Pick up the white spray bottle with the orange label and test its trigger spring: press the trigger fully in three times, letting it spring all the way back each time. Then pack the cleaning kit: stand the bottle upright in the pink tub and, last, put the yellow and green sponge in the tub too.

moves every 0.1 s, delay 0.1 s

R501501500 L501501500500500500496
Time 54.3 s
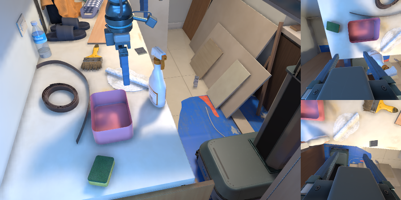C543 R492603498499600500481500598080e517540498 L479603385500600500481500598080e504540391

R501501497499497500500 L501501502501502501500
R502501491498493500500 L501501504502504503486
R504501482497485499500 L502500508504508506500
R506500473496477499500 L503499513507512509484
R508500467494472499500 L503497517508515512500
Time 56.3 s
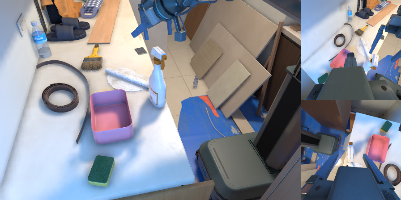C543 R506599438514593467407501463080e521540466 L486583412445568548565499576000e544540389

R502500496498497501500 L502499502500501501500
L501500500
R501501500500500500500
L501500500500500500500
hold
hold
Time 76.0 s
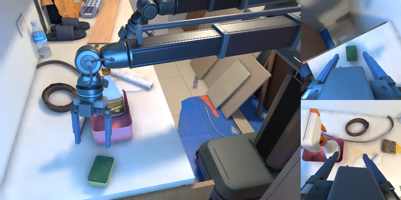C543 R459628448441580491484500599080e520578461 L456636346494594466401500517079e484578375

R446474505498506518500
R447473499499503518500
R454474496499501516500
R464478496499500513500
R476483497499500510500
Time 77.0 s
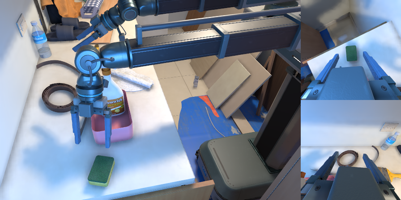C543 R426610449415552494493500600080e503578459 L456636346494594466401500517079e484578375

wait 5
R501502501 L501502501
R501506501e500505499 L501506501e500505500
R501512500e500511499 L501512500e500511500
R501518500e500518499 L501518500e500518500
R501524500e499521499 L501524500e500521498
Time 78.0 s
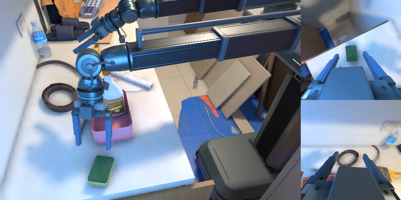C543 R426614449415552494493500600080e503580459 L456640346494594466401500517079e484580375

R501529500e498523499 L501529501e499523497
R501530500e497522499 L501530500e499522496
R501527501e499522499 L501528500e499522498
R501526501e499522500 L501528500e499522499
R501525501e500522499 L501527501e500522500
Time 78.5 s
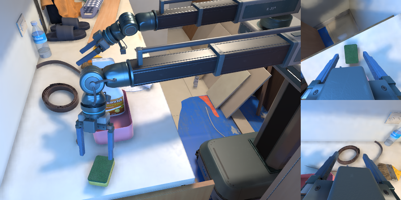C543 R426627449416554495493500600080e502592459 L456653346494594467401500517079e484592374

R501526500e499522499 L501528501e499522499
R501527500e499522499 L501529501e499522499
R501526500e499522499 L501529500e499522499
R501525500e500522499 L501527500e499522500
R501525501e500522499 L500528500e499522500
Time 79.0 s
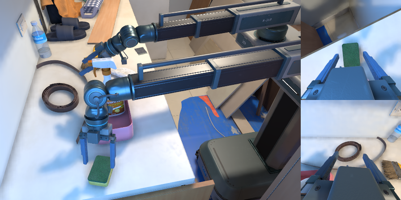C543 R426640449416554495493500600080e502605459 L456665346494594468401500517079e484605374

R501525501e500522499 L500528501e499522500
R501523500e501522500 L501525500e500522501
R501517500e502520499 L501519500e501520503
R501510500e502512499 L501511501e500512503
hold
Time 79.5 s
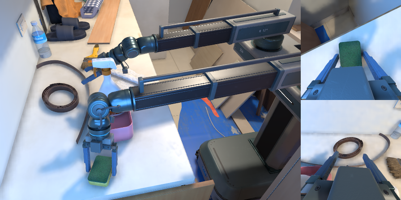C543 R426650449415552495493500600080e503617459 L456676346494594466401500517079e484617375

hold
hold
hold
L501500500500500500475
hold
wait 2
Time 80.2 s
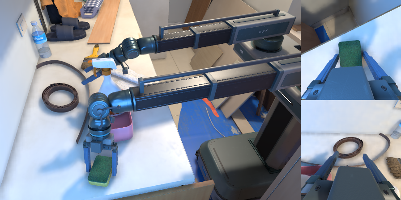C543 R426650449415552494493500600080e503618459 L456676347494594466401500517075e485618375

hold
hold
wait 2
R501498501 L501498500
R501492501e500492500 L501493500e500492499
R501485500e500485499 L501485500e499485500
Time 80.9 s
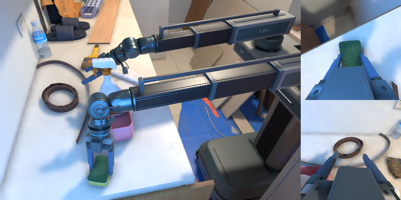C543 R426650449415552494493500600080e503618459 L456676347494594466401500517055e485618375

R501477500e501480499 L501477500e500480502
R501472500e502477499 L500472500e500477504
R501472500e502477500 L500471501e500477504
R501474500e501478499 L501473500e500478502
R501476501e500478499 L501473500e501478500
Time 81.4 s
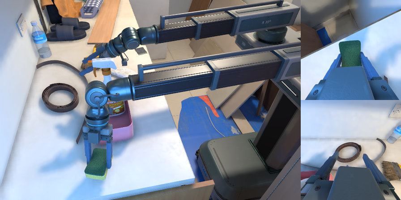C543 R426637449414551494493500600080e503607459 L456664347494593464401500517055e484607376

R501476501e500478500 L501474500e500478500
R501478501e499478499 L501476501e500478499
R501483500e498479499 L501481500e499479497
R501491500e498488499 L501489500e499488497
hold
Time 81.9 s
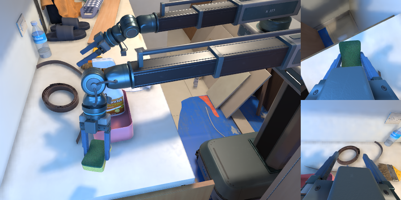C543 R426627449415552494493500600080e503595459 L456653346494594466401500517055e484595375

hold
hold
hold
L498500502500505500500
L495501504500510500500
L492501509500518500500
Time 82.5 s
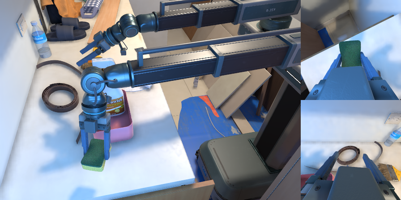C543 R426627449415552494493500600080e503594459 L456653347493594466402500519055e485594375

L489500513500524500500
L488500518500529500500
L488500520500530500500
L489500522500531500500
L491500524500531500500
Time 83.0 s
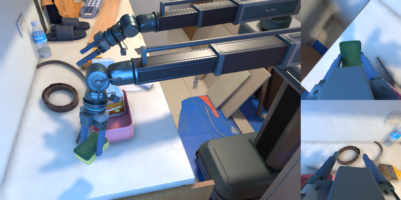C543 R426627449415552494493500600080e503594459 L450653354480594472420500560055e487594379

L493500526501531500500
L495500527501531500500
L497500528500531500500
L500500530500531500500
L503500531500531500500
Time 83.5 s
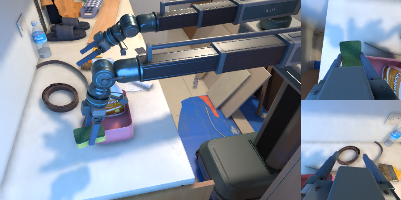C543 R426627449415552494493500600080e503594459 L446653370467594489471501596055e491594383

L505500530500531500500
L508500530500531500500
L510500530501531500500
L513500530501531500500
L515500529500531500500
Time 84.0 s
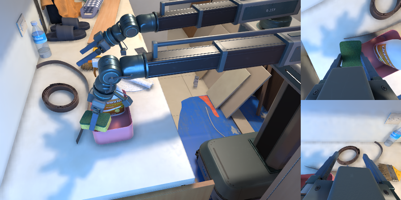C543 R426627449415552494493500600080e503594459 L449653384466594507522500598055e495594386

L517500527500529500500
L517500523500526500500
L515500517500522500500
L512500513500516500500
L508500508500510500500
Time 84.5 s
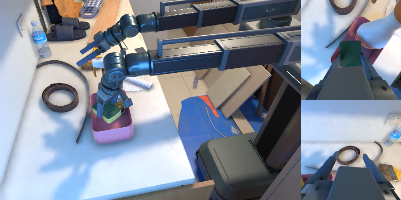C543 R426627449415552494493500600080e503594459 L457653397474594522566500575055e498594389

L505501505500506499500
hold
L501500501500501500500
L501500500
hold
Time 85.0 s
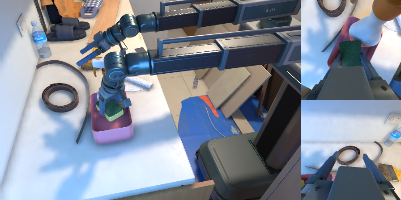C543 R426627449415552494493500600080e503594459 L459653400477594525574500567055e498594390

L501501500
R501505500e499504499 L501505500e500504501
R501512500e499511499 L501512500e500511501
R500521500e499518499 L501521500e500518501
R500526500e498522499 L501527500e499522502
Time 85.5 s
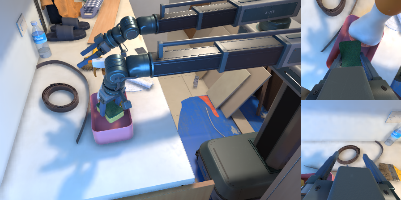C543 R426630449415552494493500600080e503596459 L459656400477594525574500567055e498596389

R501530501e497523499 L501531500e497523503
R501528501e498522500 L500529500e498522502
R501526501e499522499 L500528501e499522501
R501525500e500522499 L501527500e500522501
R501523500e501522499 L501526500e501522500
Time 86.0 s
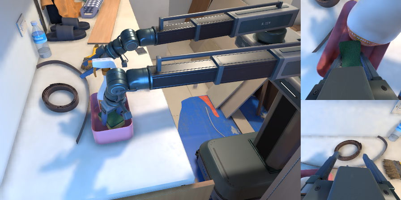C543 R426643449416554495493500600080e502609459 L459669400478595524574500567055e497609390

R501518500e502521499 L501520500e503521498
R501510500e502512499 L501512500e502512499
hold
hold
hold
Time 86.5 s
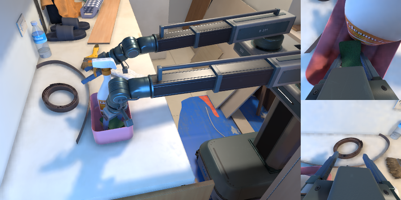C543 R426649449415552494493500600080e503617459 L459675400477594525574500567055e498617389

hold
L501500500500500500517
hold
hold
hold
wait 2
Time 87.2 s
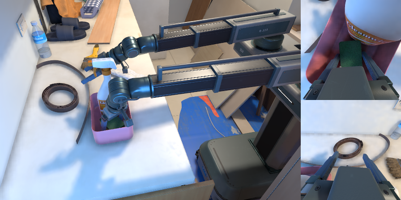C543 R426649449415552494493500600080e503617459 L459675400477594525574500567072e498617389

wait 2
R501499500
R501495500e500494499 L501495501e500494501
R501488500e500487499 L501488501e500487501
R501481501e500481500 L501480500e501481500
R501475501e501478500 L500475500e502478499
R501472500e502477500 L500472500e503477498
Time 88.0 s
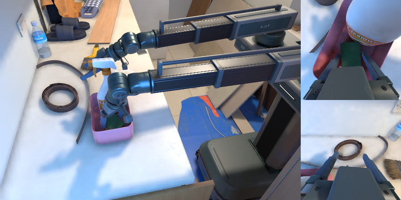C543 R426643449415552494493500600080e503612459 L459669400477594525574500567072e498612389

R501473500e502478499 L501472500e502478499
R501475500e501478499 L501473500e502478499
R501475501e501478499 L501473501e501478500
R501476500e500478499 L501474501e501478501
R501476500e500478499 L501473500e501478500
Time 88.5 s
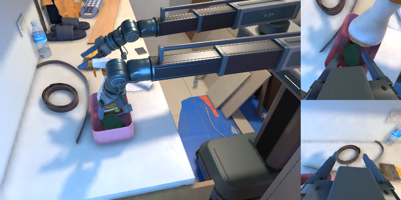C543 R426630449414551494493500600080e503599459 L459656400476593526574500567072e499599389

R501475500e500478499 L500473500e501478500
R501477501e500478500 L501475500e500478501
R501481501e498478499 L501479501e498478503
R501488500e498485499 L501487501e498485503
hold
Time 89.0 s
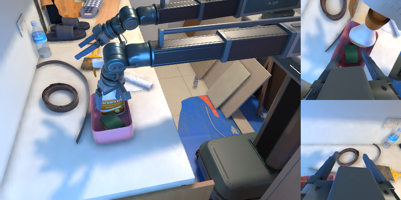C543 R426618449415552494493500600080e503587459 L459644400477594525574500567072e498587389

R500501500 L501501499
hold
hold
hold
L509500495500500500503
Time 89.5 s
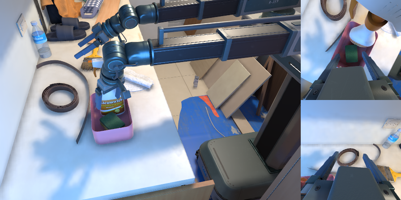C543 R426618449415552494493500600080e503586459 L459644400477594525574500567072e498586389

L520500489500500500506
L534500481
L543500477499500500508
L538500480
L527500488500500500500
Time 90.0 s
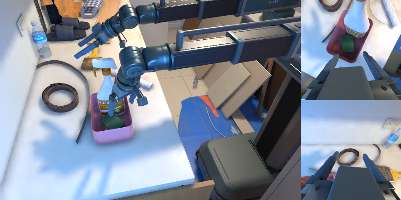C543 R426618449415552494493500600080e503586459 L474644391477594525574501567080e511586383

L513500494
hold
L501501500
hold
hold
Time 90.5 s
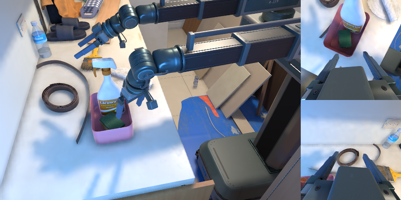C543 R426618449415552494493500600080e503586459 L479644389477594525574500567080e517586381

hold
hold
hold
hold
hold
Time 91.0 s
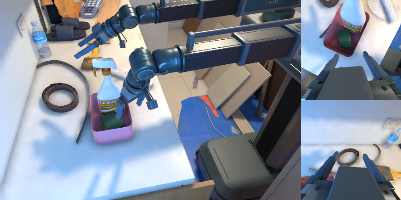C543 R426618449415552494493500600080e503586459 L479644389477594525574500567080e517586381

done
